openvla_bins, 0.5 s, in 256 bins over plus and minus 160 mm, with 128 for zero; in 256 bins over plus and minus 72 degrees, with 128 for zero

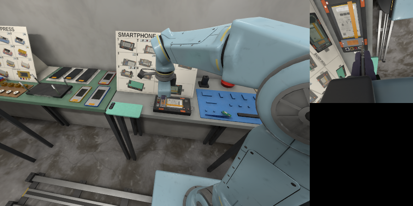R 36 -35 491, 1 69 72, -5 72 -69, 7. Base. Head 8 46. Camera 427, 0 -70 -72

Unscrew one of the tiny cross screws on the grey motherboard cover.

126 129 127 128 62 60 0 128 128 128 128 128
